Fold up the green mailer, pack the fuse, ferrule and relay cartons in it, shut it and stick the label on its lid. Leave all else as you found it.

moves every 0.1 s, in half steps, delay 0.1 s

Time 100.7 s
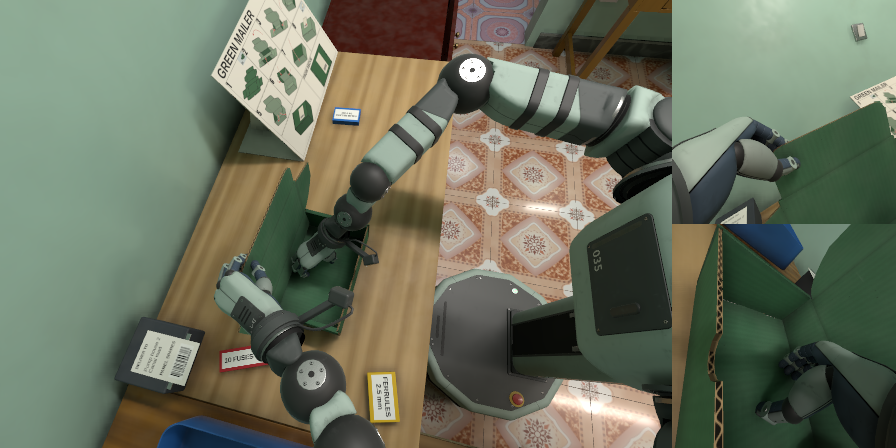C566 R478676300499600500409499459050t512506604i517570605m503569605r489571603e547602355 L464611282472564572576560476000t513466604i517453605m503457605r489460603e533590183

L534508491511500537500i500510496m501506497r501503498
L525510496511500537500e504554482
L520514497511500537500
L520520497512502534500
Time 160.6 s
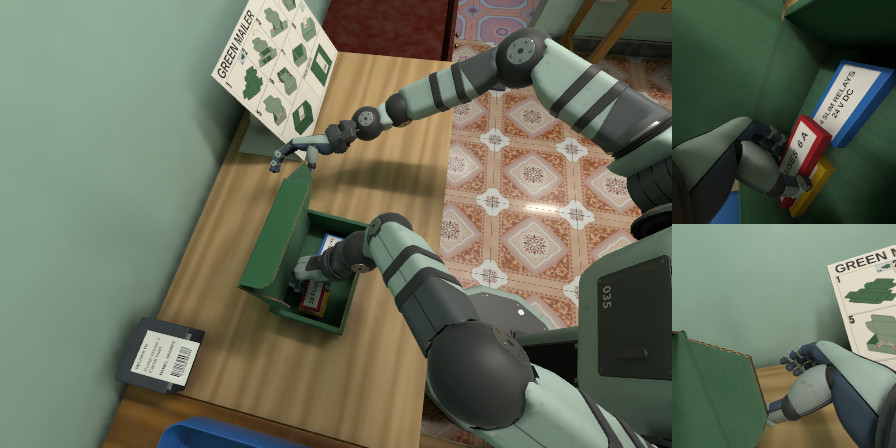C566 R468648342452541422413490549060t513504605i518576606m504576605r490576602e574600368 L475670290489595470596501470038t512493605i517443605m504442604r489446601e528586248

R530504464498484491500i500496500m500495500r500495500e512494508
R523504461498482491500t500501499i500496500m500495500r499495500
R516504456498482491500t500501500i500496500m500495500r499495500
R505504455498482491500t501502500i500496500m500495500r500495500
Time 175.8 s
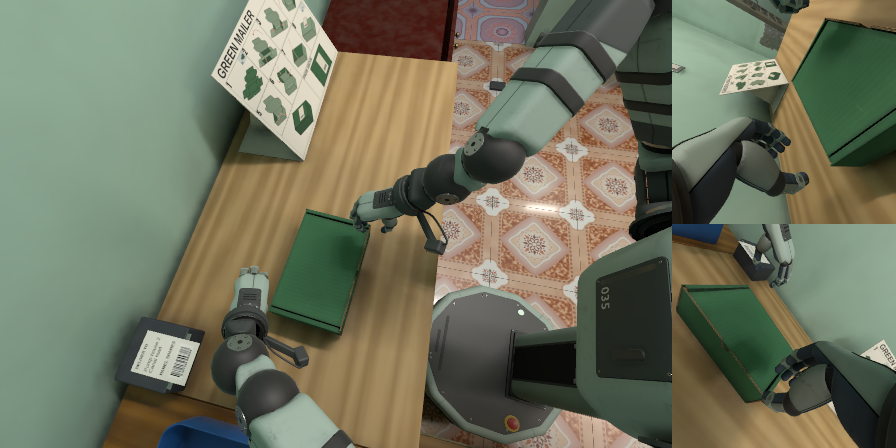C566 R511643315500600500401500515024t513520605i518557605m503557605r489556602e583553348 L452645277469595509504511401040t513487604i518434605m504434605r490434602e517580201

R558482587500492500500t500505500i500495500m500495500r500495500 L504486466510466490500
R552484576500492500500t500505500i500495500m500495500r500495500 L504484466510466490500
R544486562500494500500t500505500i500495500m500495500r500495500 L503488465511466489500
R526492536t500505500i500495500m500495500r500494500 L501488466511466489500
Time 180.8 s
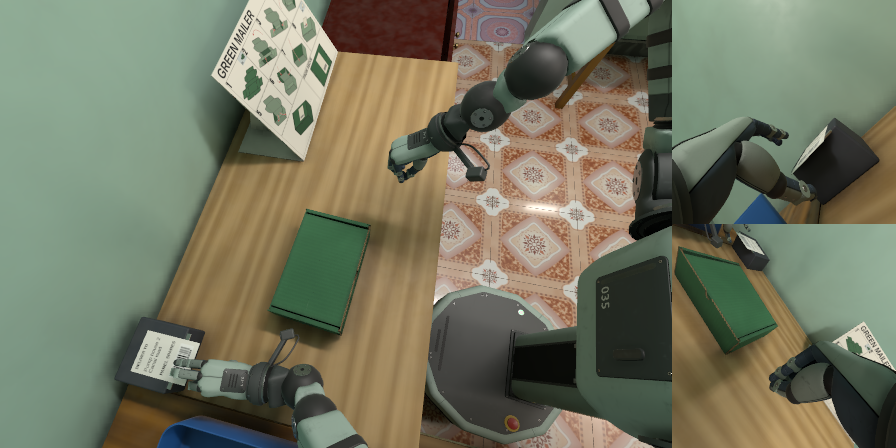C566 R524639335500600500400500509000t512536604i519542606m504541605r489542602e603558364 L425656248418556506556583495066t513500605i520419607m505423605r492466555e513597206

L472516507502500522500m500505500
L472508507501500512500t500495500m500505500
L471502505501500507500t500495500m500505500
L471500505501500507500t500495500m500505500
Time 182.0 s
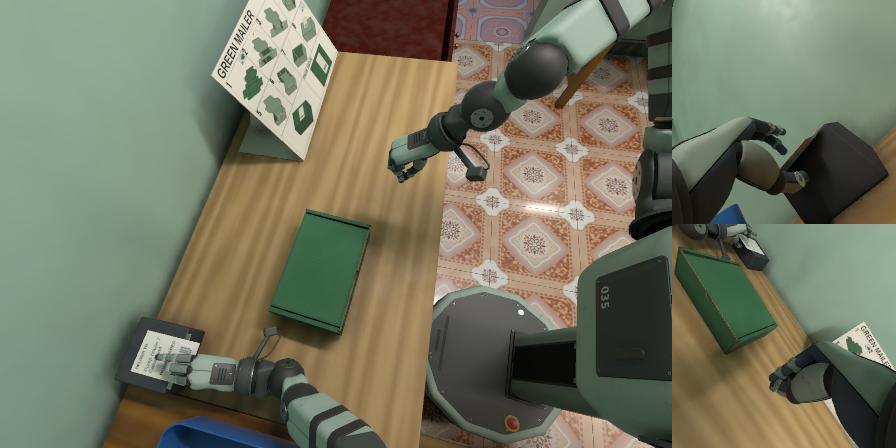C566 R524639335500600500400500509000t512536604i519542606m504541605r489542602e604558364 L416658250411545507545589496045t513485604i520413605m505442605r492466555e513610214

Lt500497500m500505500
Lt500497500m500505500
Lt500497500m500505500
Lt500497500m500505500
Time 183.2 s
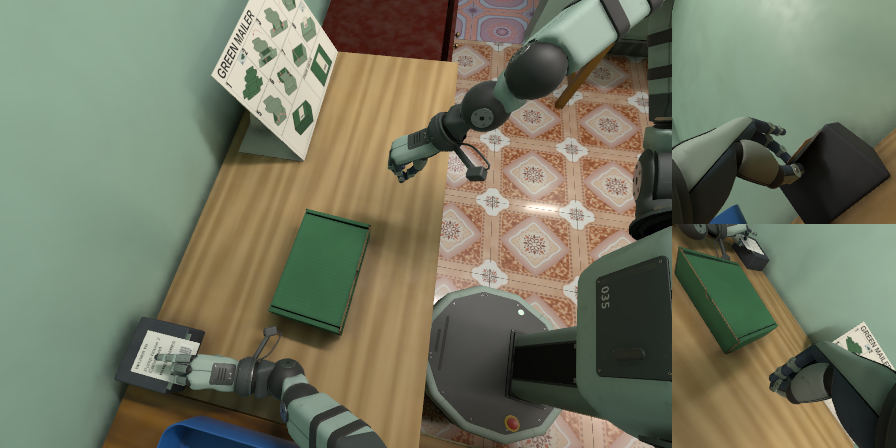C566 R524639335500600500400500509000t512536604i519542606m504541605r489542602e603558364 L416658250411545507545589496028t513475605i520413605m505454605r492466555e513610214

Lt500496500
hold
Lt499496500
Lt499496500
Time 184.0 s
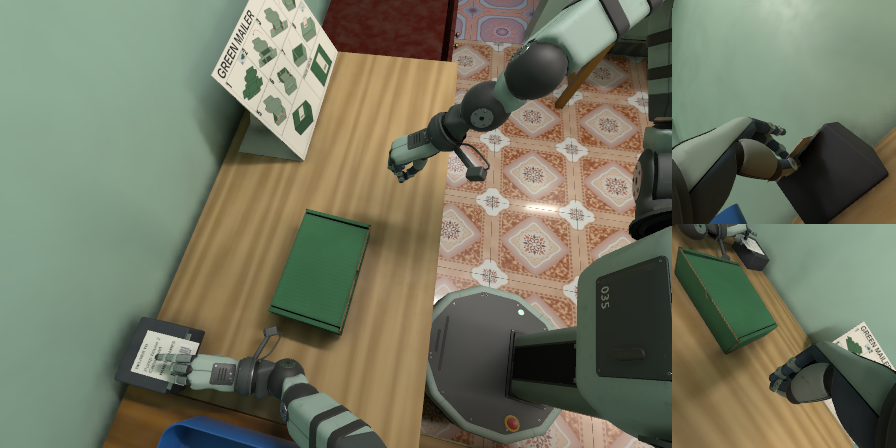C566 R524639335500600500400500509000t512536604i519542606m504541605r489542602e603558364 L416658250411545507545589496021t513467605i520413605m505453605r492466555e513610214

Lt503478489i499513503m499512494r500500498
Lt505466478i499522503m498519488
Lt506465475i499522502m498522485r500500497
Lt506467477i499515500
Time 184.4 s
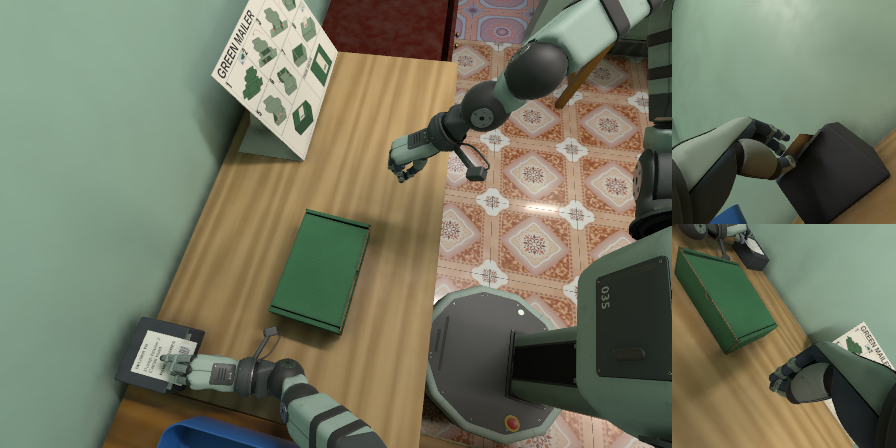C566 R524639335499600500400500509000t512536604i519542606m504541605r489542602e603558364 L416658250411545507545589496006t513461603i519433608m505453605r492466553e513610214

Lm498524484r500500498
Lt507464477i500510496m496532481r500500498
R498498497500496500500 L502496499t507460476i500510495r500500498
R481500495502484503500 L502482499
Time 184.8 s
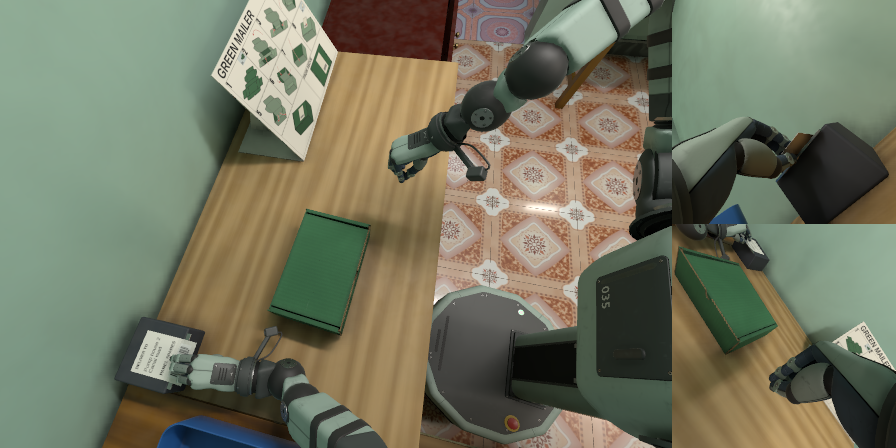C566 R524638335499600500400499508000t512536604i519542606m504541605r489542602e603558364 L416658250411545507545589496000t513460604i518447605m506453608r492466551e513610214

R463502491504472505500 L502464499t507460474i500501499m495533478r500500498
R453504489505466506500 L506436498502500496500i500500499m494533476r500499498
R453502489505462506500 L512420499501500494500t504466475i499508497
R453502489506462508500 L515410496499500493500t496477484i500510497m497519485r500499498e506430462
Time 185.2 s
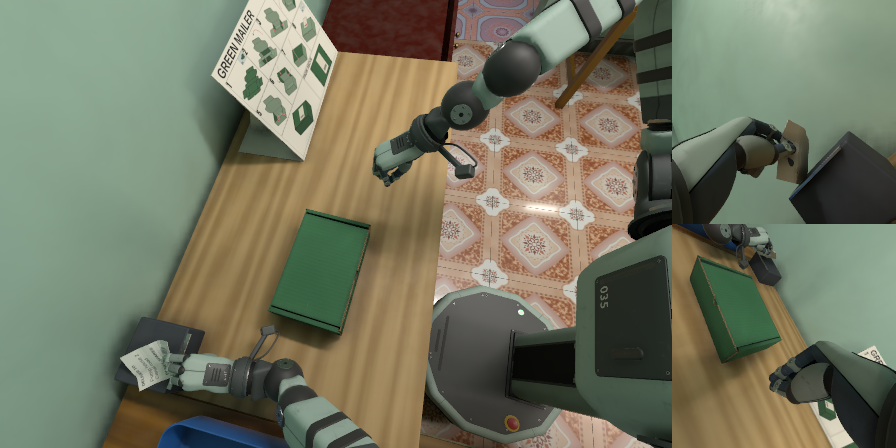C566 R514640334496600503401496484000t512536604i519542606m504541605r489542602e598561365 L417646250412547507547588496000t522441596i518437605m502481591r492465549e513598210

R453502489506462508500 L520412497499500493500t491496497i501510498m502493508
R452502487505462506500 L543428496499504493500t489505502i502507499m503487513r500499498
R450502488505464506500 L572452497501508494500t489505502i501509498
R451502490505464506500 L593476498500508497500t489501500i501511498m500496502
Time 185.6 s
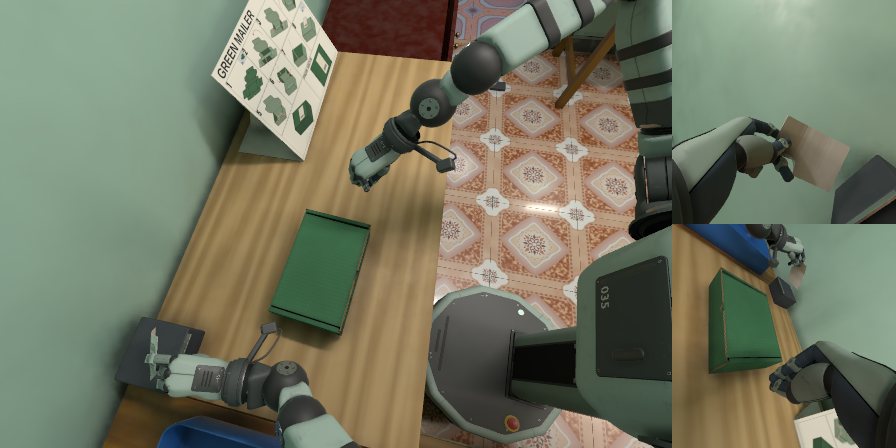C566 R501641331489599505411493454000t512536604i519542606m504541605r489542602e590564364 L429631249415552510551586494000t517445599i519437605m504476597r492464546e517582200

R454502490505462506500 L602492501499510498500t490495497i500512497m498502497
R454504490505464509500 L607500500499510498500t494490494i499513497m498506494
R457504491503466508500 L605502501500510500500t495486491i498514497m498507493
R473502495502480503500 L603502508500508500500t496483488i498516496m498508492
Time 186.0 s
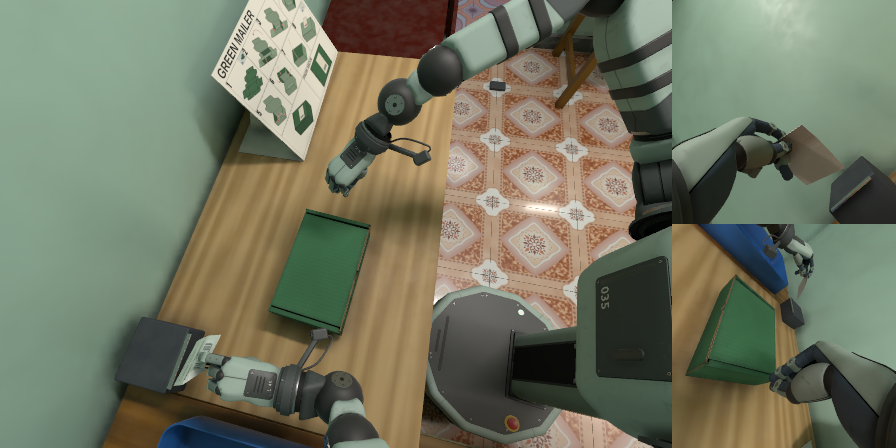C566 R492642330484599505425491434000t512536604i519542606m504541605r489542602e581568361 L449631250416552515551585490000t516445599i520439605m502480592r492464546e522570201

R493498498501494502500 L599502521500508500500t496484488m499504495
L587502549t496485489i499518494m500501499
L571500574m501498503
R500500500 L553502586502498499500
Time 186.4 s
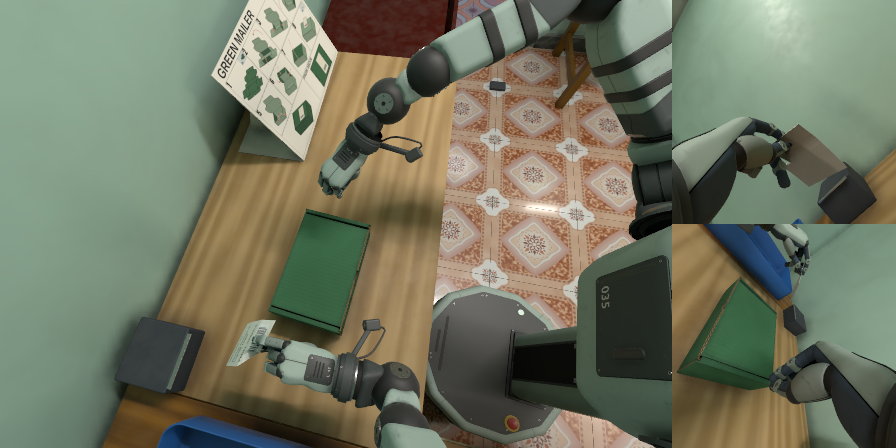C566 R491641330483598505427491432000t512536604i519542606m504541605r489542602e580568360 L469631262417553518551585489000t515444598i520439605m502484587r492464546e522570202

L540502593500496500500
L539498597500496500500
L541496600500498500500
L543496599501498502500
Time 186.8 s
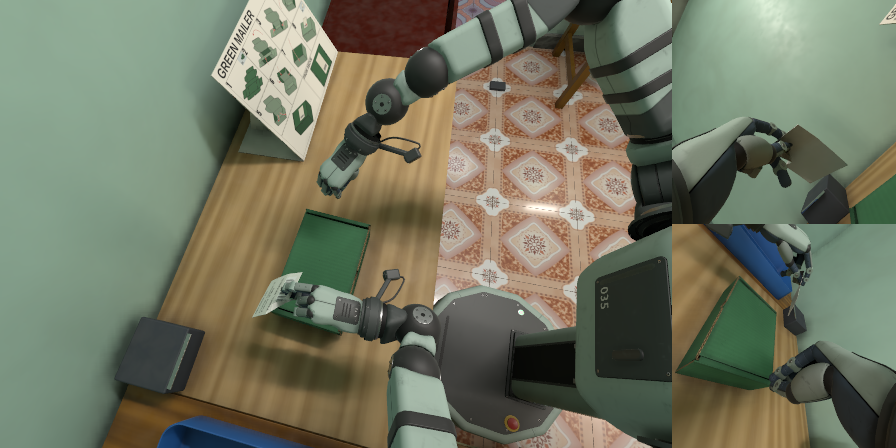C566 R491642330483598505427491432000t512536604i519542606m504541605r489542602e580568360 L476631280417553515552585490000t515444598i521439605m502484588r492464546e515588207

L540498596501498502500
L537500585500498500500t498486490i497519494m500498501
L530500570500498500500
L518498539
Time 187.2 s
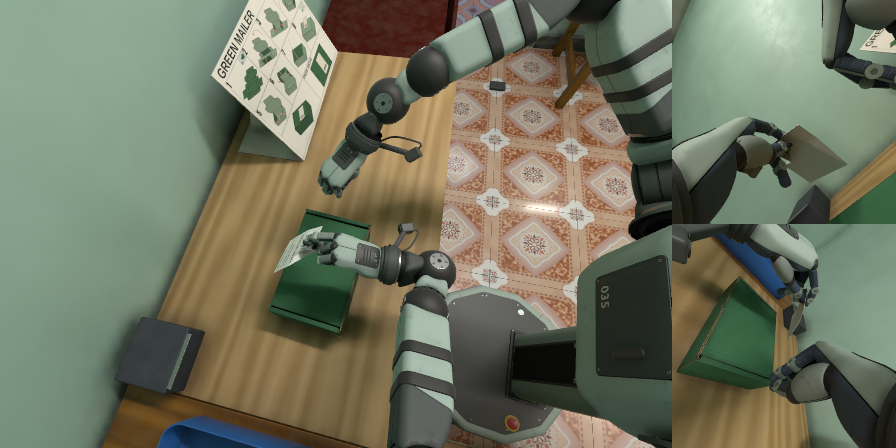C566 R491642330483598505427491432000t512536604i519542606m504541605r489542602e580568360 L483632299416553513553585491000t515444598i520439605m502484587r492464546e514598223

L507498512
hold
hold
hold
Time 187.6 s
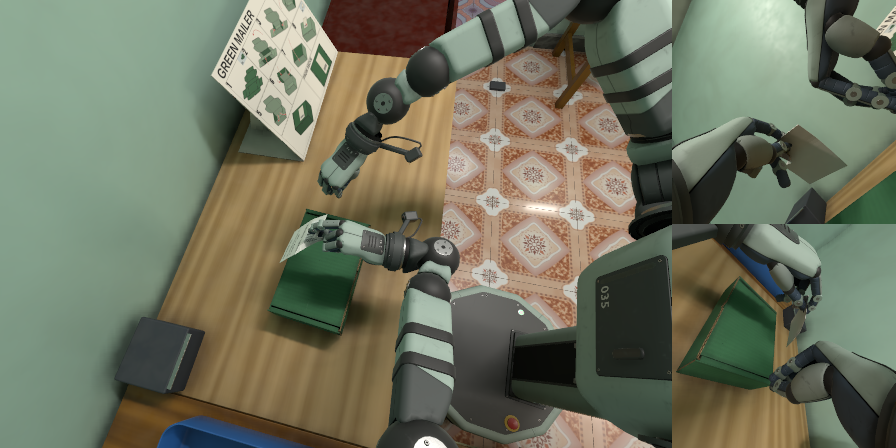C566 R491642330483598505427491432000t512536604i519542606m504541605r489542602e580568360 L484632301416553514552585491000t515444598i519439605m501484587r492464546e515598225

Lm501497504
L505510496507500499500
L511528494518500496500
L515544493525500496500
L516550495528500493500
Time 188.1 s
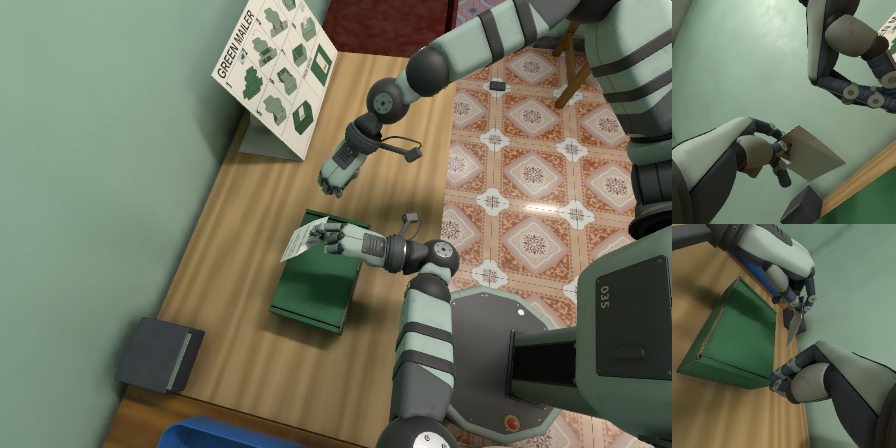C566 R491642330483598505427491432000t512536604i519542606m504541605r489542602e580568360 L486637300418553519554584500000t515444598i519439605m502484587r492464546e515599227

L512538496522500495500
Li498519493m500498502
L503502498
L502498496502498499500
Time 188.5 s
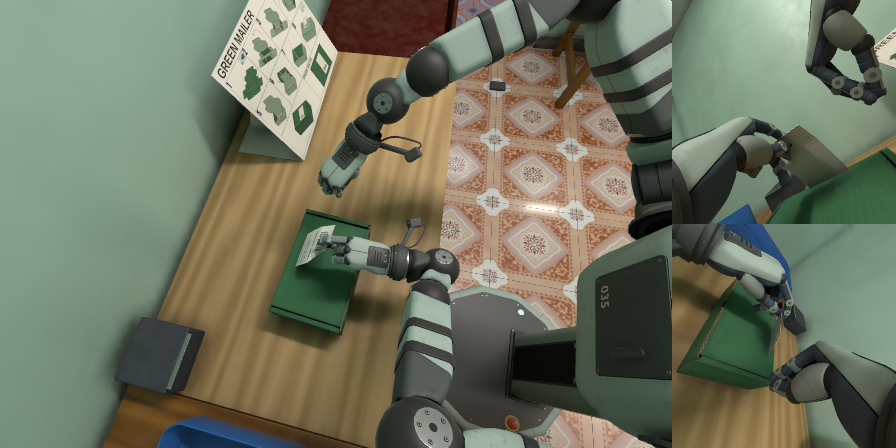C566 R491642330483598505427491432000t512536604i519542606m504541605r489542602e580568360 L487642300419553525556583508000t515444598i519439605m502484587r492464546e516601229

hold
L500498497500500500500
R492502486500496500500 L504506499
R476508466500488497500 L507516499
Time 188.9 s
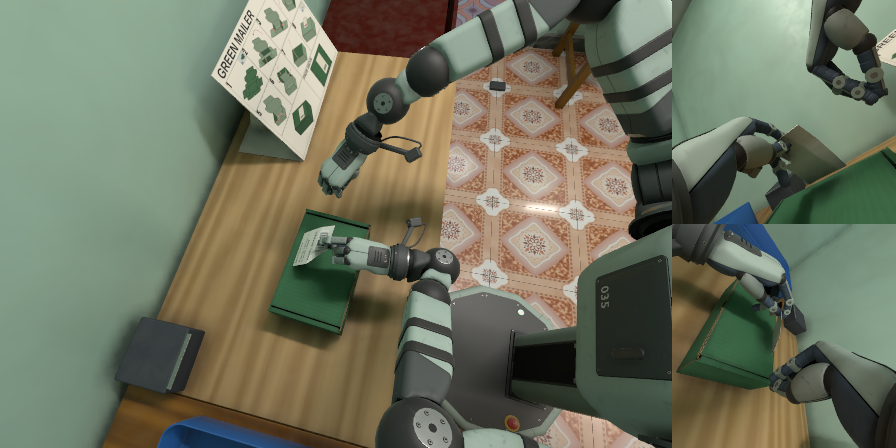C566 R490642329483598505428491431000t512536604i519542606m504541605r489542602e579568360 L487643300419553525556582509000t515444598i519439604m502484587r492464546e516601229

R461512447502480493500 L510524497
R452516436502478493500 L515524493
R449518433502478493500 L519522492
R452518433502478493500 L522520493
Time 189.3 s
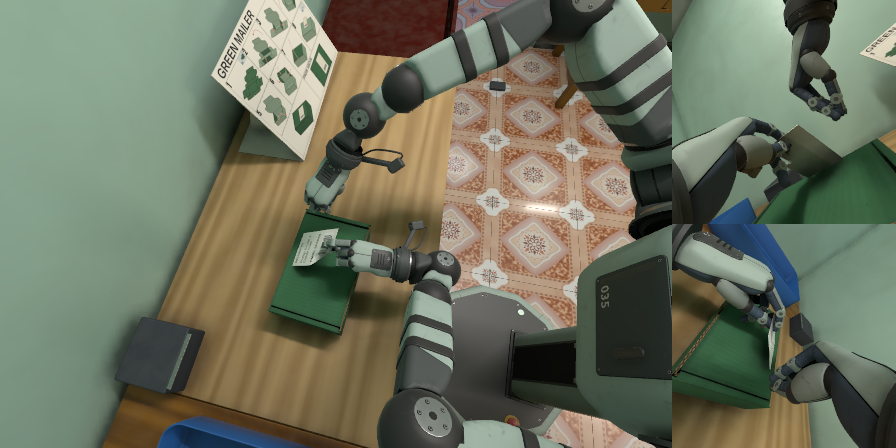C566 R482645318487599504437495422000t512536604i519542606m504541605r489542602e566572349 L489647300419553524556582509000t515444598i519439604m502484587r492464546e517603232

R460524437502482496500 L521520494
R473534443502488499500 L518522494
R486540457 L512516496
R495538471 Lt498485489m500499501
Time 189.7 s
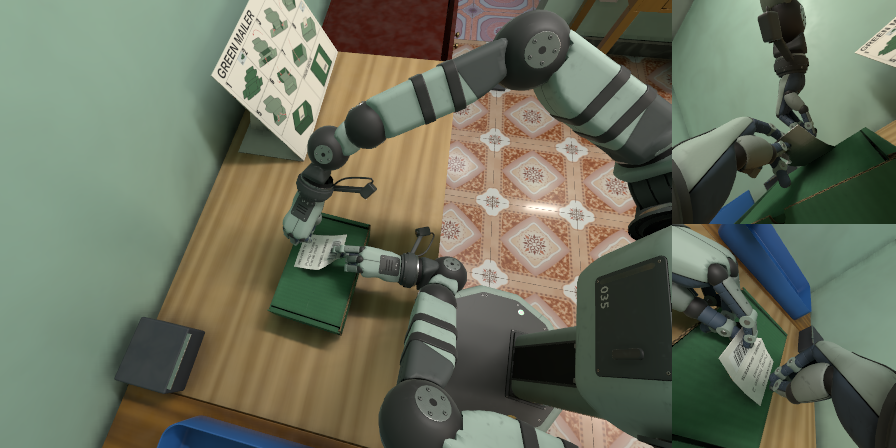C566 R474653305490599504447498415000t512536604i519542606m504541605r489542602e556579339 L493652298419553525556582509000t515444598i519439604m502484587r492464546e517605234

R499532486498500501500 L504500499
R501528494
R502518499 L502498499
R503510500
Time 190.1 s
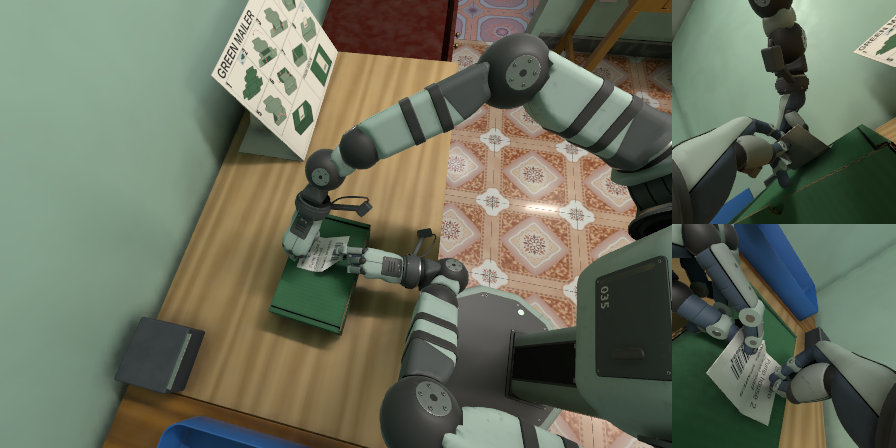C566 R473658303489599503447496415000t512535604i519542605m504541605r489542602e554582339 L494653299419553524556582509000t515445598i518439604m501485587r492464546e517605235

Rt502517492i499490496m500495497
Rt505531481i497482490m500491494
Rt506535476i496479487m501489493
Rt507534474i495480487m500488492 Lt499510503i500487500m500499500
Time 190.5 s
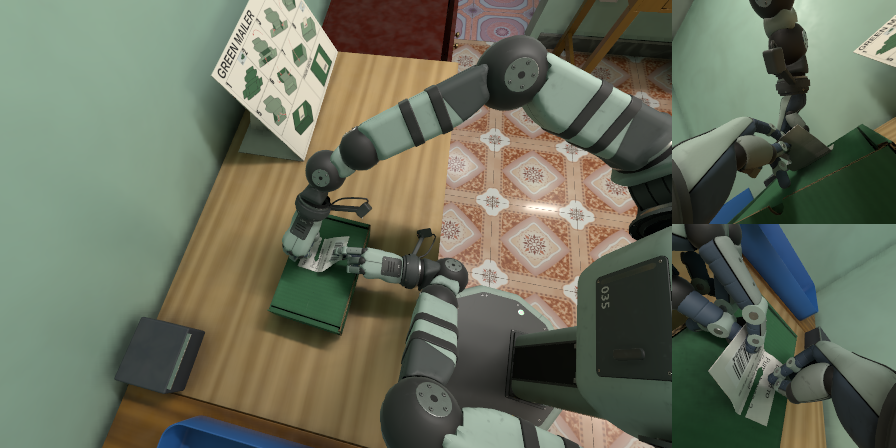C566 R473658302489599502447496415000t512541602i518538604m505541605r489542602e554582339 L493653298419553525556582509000t515445598i518439604m501485587r492464546e517605234

Rt507534475i497480487m499488493 Lt500511502i499481500m500499500
Lt501509500i498481500m500500501
Lt500513500i500487499
Rt508531476 Lt498520502i501499500
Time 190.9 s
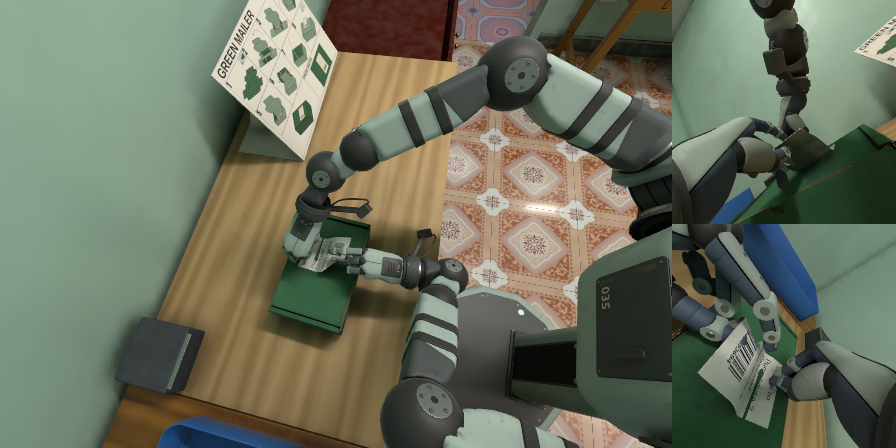C566 R473658302489599502447496415000t511544601i518538603m503541604r489542602e554583339 L493652298419553524556582509000t515453599i517421605m501486585r492464546e517605234

Lt497526505i501504500
Rt506525482i498484491m501490495 Lt498519506i500506501m501497503
Rt504518488i499488494m501492496
Rt502511493i499492497m500495498
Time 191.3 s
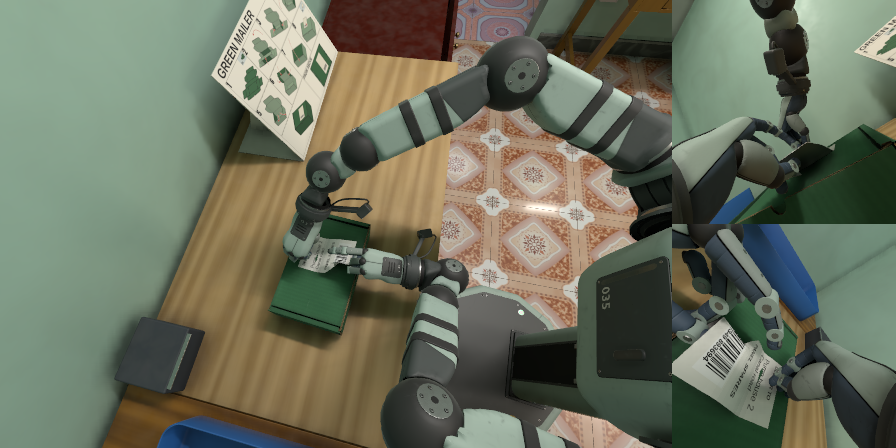C566 R473658302489599503447496415000t511544601i517538604m504541605r489542602e554583339 L494652298419553525556582509004t514474604i518424605m500489581r492464546e517605234

Rt500504497i501497499m500497499
Rt499496500i503502501m499500501 Lt502483498
Rt499495500i502503501 Lt501486500
Rt498497500 Lt500486499
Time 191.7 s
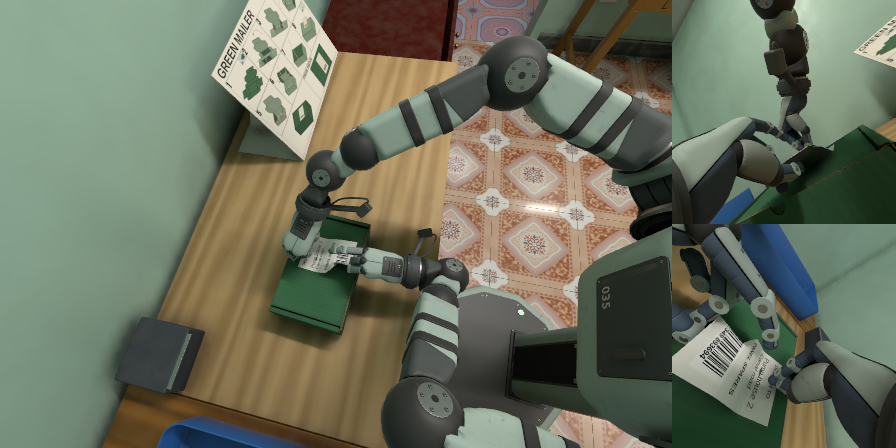C566 R473658303489599503447496415000t511541601i519538604m503540605r489542602e554583339 L494652299419553525556582509000t515469605i518425605m501487583r492464546e517605235

Rt498498500i501503501 L508498497500500497500t501488497e501496502
Rt498498500i502503501 L522494493498500491500t501491496
L533486487494502489500t500500498
L535482483492502486500t498512501
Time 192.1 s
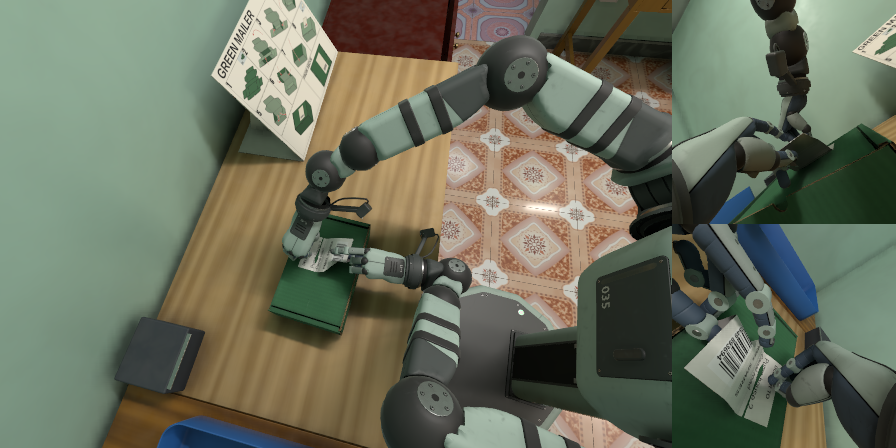C566 R473658303489599503447496415000t511539600i520538604m503539604r489542602e554582339 L496652298421557524560580508000t516457603i518425605m501485587r492464546e517604233

L521474478486506486500t498516501
Rt497498500i502504501 L497470474479514486500t498514502
L478464466477520487500
L472464458476522489500t499504501
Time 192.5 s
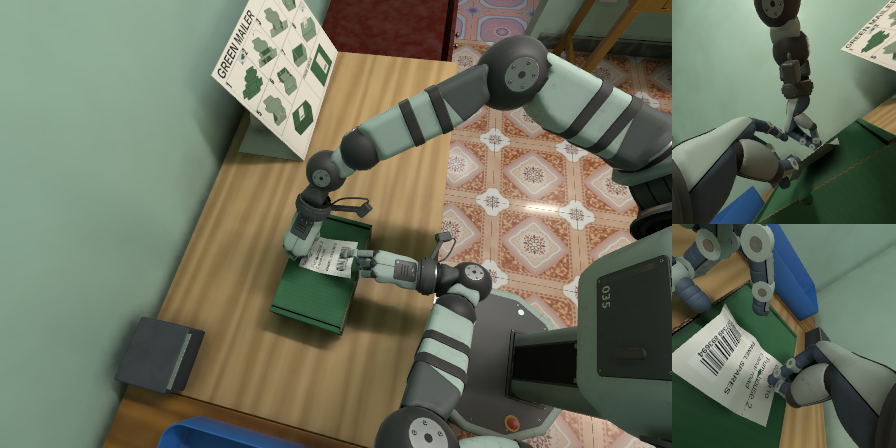C566 R473658303489599502447496415000t511539600i520538604m503540605r489542602e554582339 L498646292430568522568572490004t514472604i518425605m501485586r492464546e513602219

R515506496t497498500e505504509 L465468443480520491500t499503500
R535506490i502505502e512494518 L462478426488518492500
R547506488 L465486423496516495500
R545506490 L473490437499512498500
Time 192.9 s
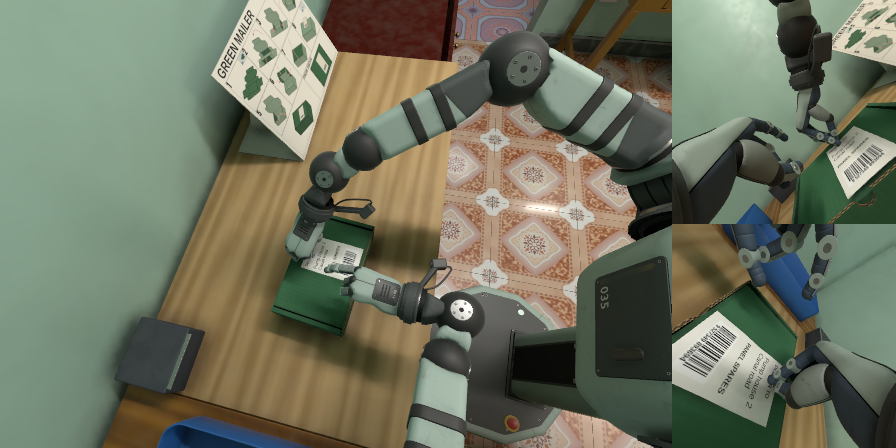C566 R478658301489599503447496415000t511539600i520538604m503540605r489542602e557580342 L490641278438575523570567474006t514474604i518425605m501485586r492464546e514603191

R538508493 L477494452499508498500
R533508494t496497500 L479496461499508496500
R529508495i503504502 L483496465500508497500e543610425
R526508495 L483496462e548596444
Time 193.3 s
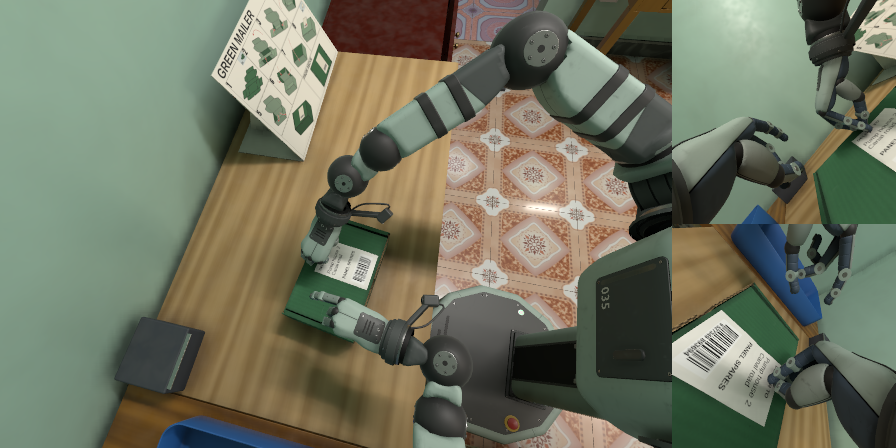C566 R483658300489599503447496415000t511539600i520539604m503540605r489542602e559577344 L486640269441576526570565469006t514474604i518425605m501485586r492464546e521618174

R526508495 L485492468500504500500e545574454
R525508496 L486496470499504498500e540552463
R523508497t496498500 L486496470e527524473
R523508497 L486496473500504500500e521504475
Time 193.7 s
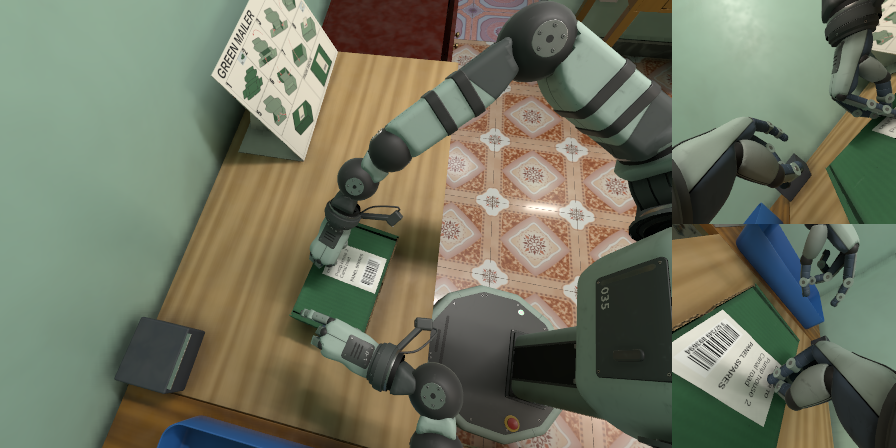C566 R487658298489599503447496415000t511538599i521538604m503539605r489542602e561576345 L482639262442577528569564467006t514474604i518425605m501485586r492464546e530629165

R526508497 L485496468499506498500e520492471
R536508500m500501500 L481496456498506497500
R543508506 L476494447499508498500
R529508523 L484494464
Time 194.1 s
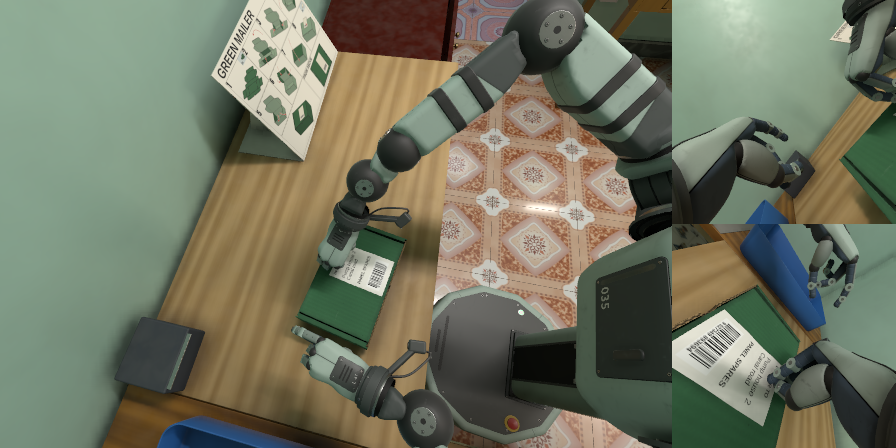C566 R492658297489599503447496415000t511538599i521539604m503539604r489542602e564574348 L479638254444577529568563463006t514474604i518425605m501485586r492464546e535624157

R501508537 L496496488
R470508539 L500498503499500498500
R449510535i499500500
R440510527i498500500 L500500503
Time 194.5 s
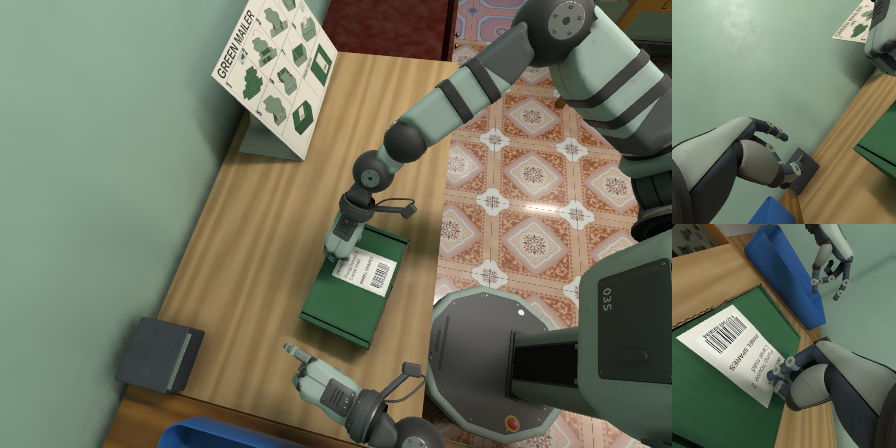C566 R490658303489599502447496415000t511538599i523542605m503539604r489542602e563576348 L477638251445578530568563462006t514474604i518425605m501485586r492464546e536623156

R439510520
R443510509i499501500
R449508494m501501501
R464504470
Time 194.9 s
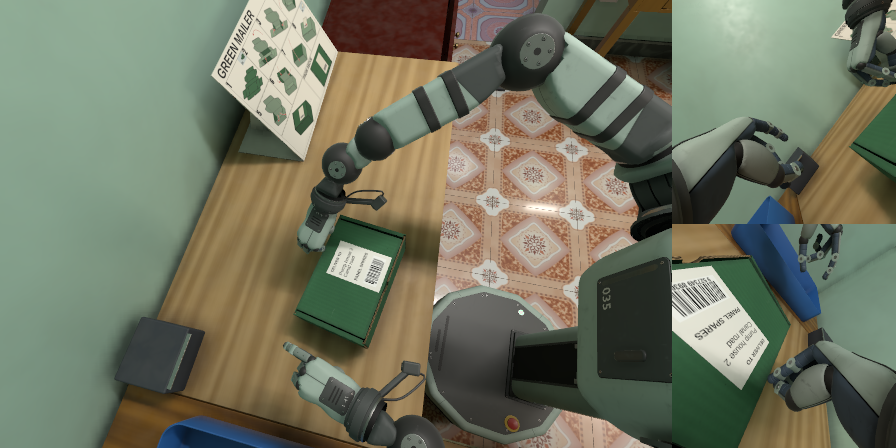C566 R476659305490599503447497415000t511538599i520540605m503539604r489542602e556582342 L477638251445578530568563462006t514474604i518425605m501485586r492464546e536623156

R483496450
R506496449
R526496459
R541498475e511484511
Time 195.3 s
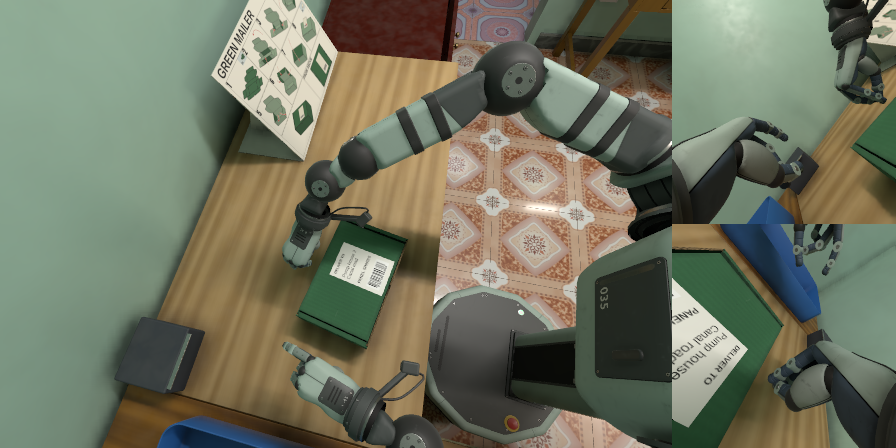C566 R474659296490599503447497415000t512537600i520540605m504539604r489542602e554581337 L477638251445578530568563462006t514474604i518425605m501485586r492464546e536623155

R552498485e517482522
R556500487i501502501e517482522
R556500484e516482518
R556500484m499501501e517484515
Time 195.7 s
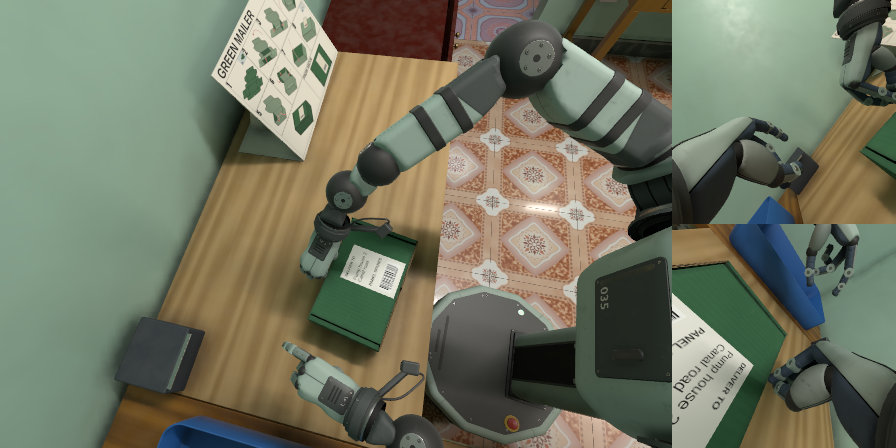C566 R486659292489599503447497415000t512537600i520541605m504539604r489542602e558577342 L477638251445578530568563462006t514474604i518425605m501485586r492464546e536623155

R551500487t495499500e516486513
R532500492e509492508
Re501500502
Rm500501500
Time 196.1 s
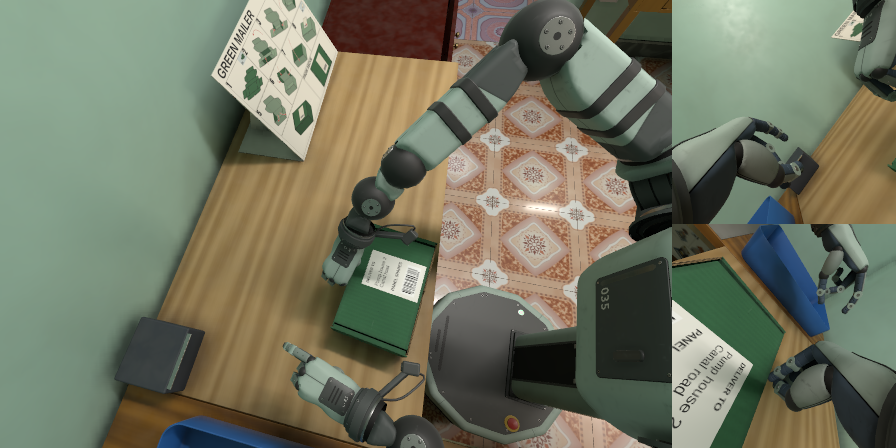C566 R493659289490599503447497415000t511537599i521542605m503539605r489542602e561574343 L477638251445578530568563462006t514474604i518425605m501485586r492464546e536623156

Ri500499500
hold
R504498502i499499500
L502498503
L504498505
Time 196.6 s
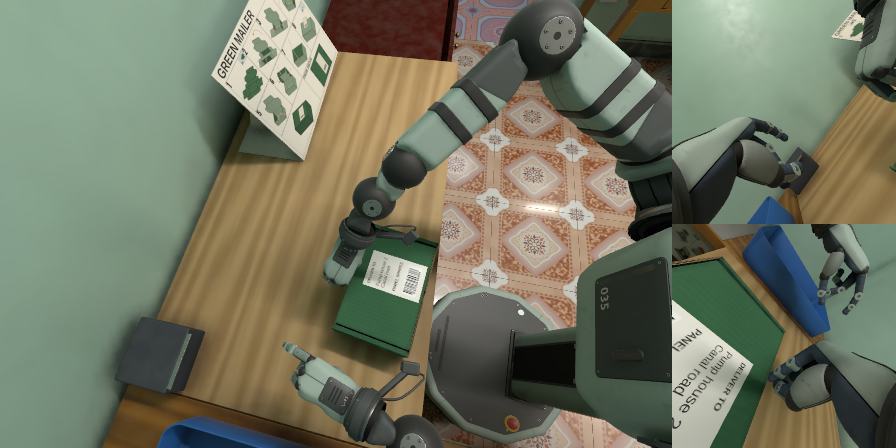C566 R493659290490599503447497415000t511538599i520541605m503539604r489542602e561574344 L477638251445578530568563462006t514474604i518425605m501485586r492464546e536623156

hold
hold
hold
Ri500499500 L521502511502504486500t499507500i502515500m503476515r500501507
R503496500 L539506520503504472500t499511500i502512500m505454520
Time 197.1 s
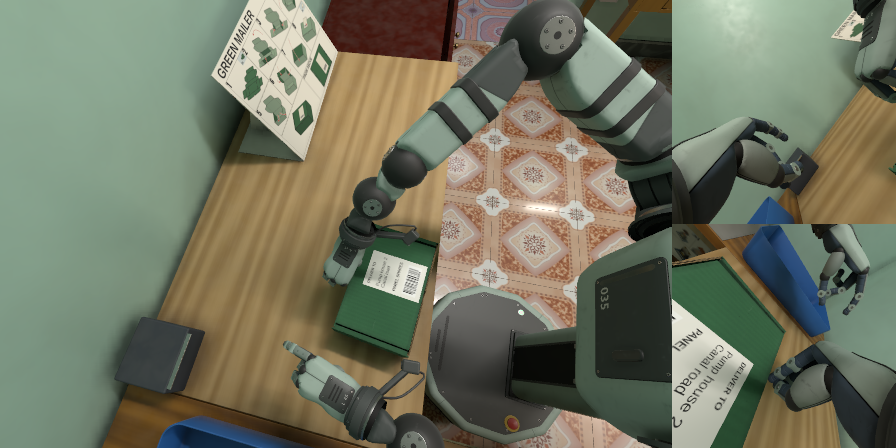C566 R493659290490599503447497415000t511537599i520541605m503539604r489542602e561574344 L479638252448580531570560462008t514475604i519428605m502481589r492465548e535622157

R507476502 L546508522501504466500t499512500i501506500m504454516r500501506
R519458505500502500500 L549510523500504464500m501471505r500501504
R551466506500508500500 L550510522501504463500m500487500
R583484505500512500500 L549510523501502463500e467464536
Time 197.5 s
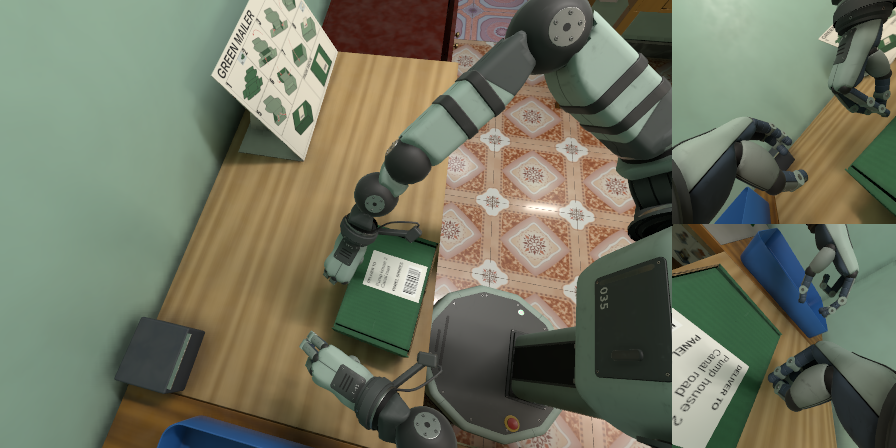C566 R495654290490599503446497416000t511537599i520541605m503539604r489542602e565569346 L488641257468589534580544460038t513486604i520435605m506437605r492466554e527617164

R600494507500512500500i499499499 L549510523501502463500e474456528
R603496508498512501500 L550510524501504463500e481454521
R599498506500512500500 L550516524501504463500e485464520
R594502502500510500500i499499500 L546522522501504466500
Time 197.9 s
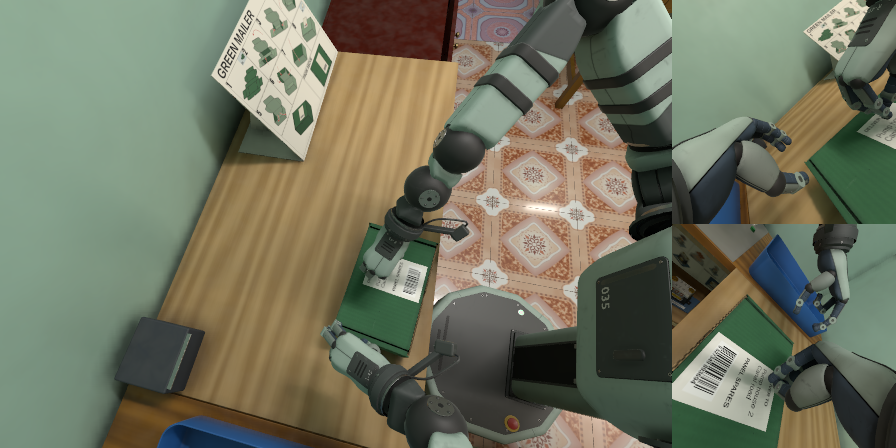C566 R516652291490599503438496422000t511538599i520541605m503539604r489542602e576563353 L499644262494593536588521458040t513487604i520434605m506434605r492466555e523608170

R574514497500506500500t495488502i500501501m500502501e522500518 L532542515500504474500
R552524492t495491501e502512509 L517560509500502484500
R527530492t495492501e487518503 L508556504
R509528495t499496501i499500500 L503540500
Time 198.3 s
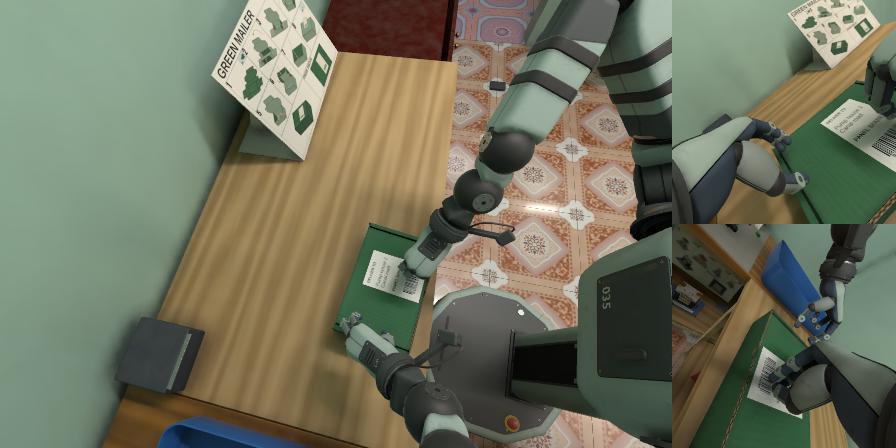C566 R530657290490599504435496424000t507529601i520542605m503541605r489542602e578564356 L505655265511593536590507456040t513487604i520434605m506434605r492466555e522612171

R503518500t502497502 L502520499
R501506502500502500500t503498502
Rt503500501 Lm499500501
Rt502502501 Lt499501501
